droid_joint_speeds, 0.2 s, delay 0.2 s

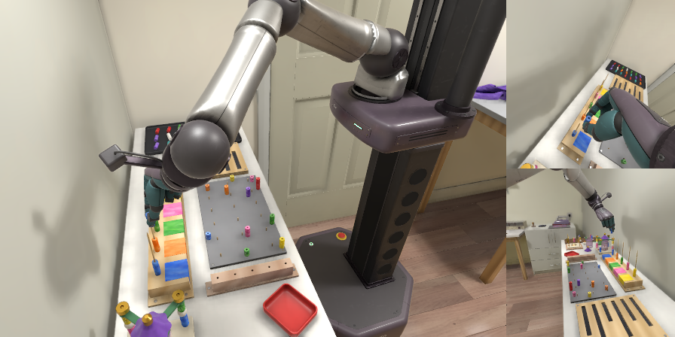R joints -12 68 49 58 95 -91 -29, 672 230 193, 34 3 -94, 10 -100 0, 1, tips 15 36 124, 16 58 126, 6 44 65, -10 41 57, -22 41 52. Torso joints 755. Base. Camera 614 699 611, -23 -78 -59, -96 29 -1

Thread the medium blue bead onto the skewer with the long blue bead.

[0.00, 0.00, 0.00, 0.00, 0.00, 0.00, 0.00, 1.00, 0.000, 0.000, 0.000, 0.000, 0.000, 0.000, 0.000, 0.000, 0.000, 0.000, 0.000, 0.000, 0.000, 0.000, 0.000, 0.000, 0.000, 0.000, 0.00]
